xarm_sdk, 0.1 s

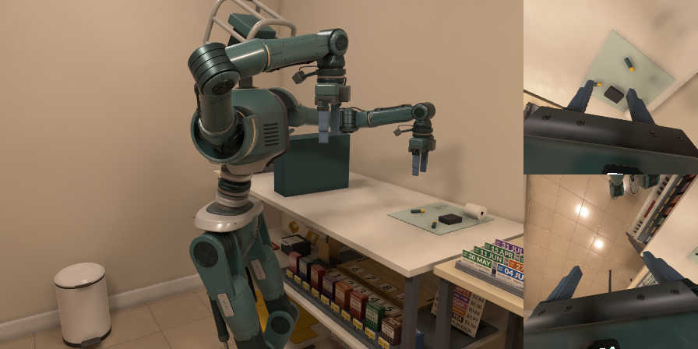R 342 -237 397, 0 0 -100, 0 100 0, 110. L 541 346 185, 0 0 -100, 34 94 0, 60. Base. Camera 569 -1265 562, -35 90 -24, 93 36 -2
right.set_servo_cartesian([342.5, -236.7, 396.7, -180.0, 0.0, -180.0])
right.set_gripper_position(850)
left.set_servo_cartesian([540.7, 346.2, 185.4, -180.0, 0.0, 160.2])
left.set_gripper_position(460)
base.move(0.0, 0.0, 0.0)

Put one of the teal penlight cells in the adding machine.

right.set_servo_cartesian([342.5, -236.8, 396.7, -180.0, 0.0, -180.0])
left.set_servo_cartesian([571.6, 312.8, 145.1, -180.0, 0.5, 164.7])
